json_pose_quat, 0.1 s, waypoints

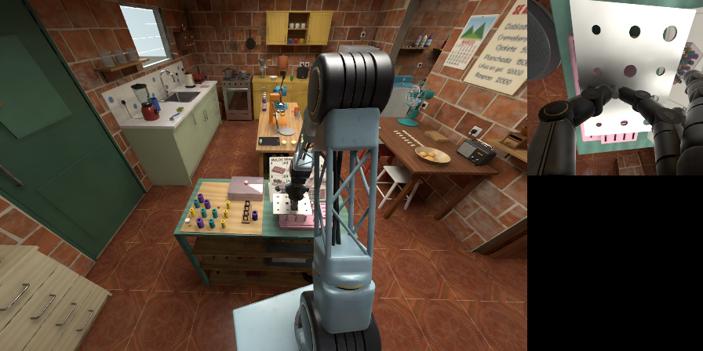R 592 -143 1016, 13 -4 -99, 95 -29 14, 6, tips 0 -16 175, 30 98 175, 0 13 177, -30 98 175. Base. Head -15 41. Camera 22 180 1765, 73 -20 -65, -27 -96 0
{"arm": {"position": [0.592, -0.143, 1.016], "rotation": [0.057, 0.803, 0.592, 0.039], "gripper": 0.006, "thumb": [0.000, -0.016, 0.175], "index": [0.030, 0.098, 0.175], "middle": [0.000, 0.013, 0.177], "ring": [-0.030, 0.098, 0.175]}, "base": [0.000, 0.000, 0.000], "head": [-0.269, 0.709]}

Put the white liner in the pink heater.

{"arm": {"position": [0.567, -0.186, 1.008], "rotation": [0.044, 0.812, 0.581, 0.029], "gripper": 0.000, "thumb": [0.000, -0.003, 0.170], "middle": [0.000, -0.007, 0.168]}, "base": [-0.001, 0.000, 0.000]}
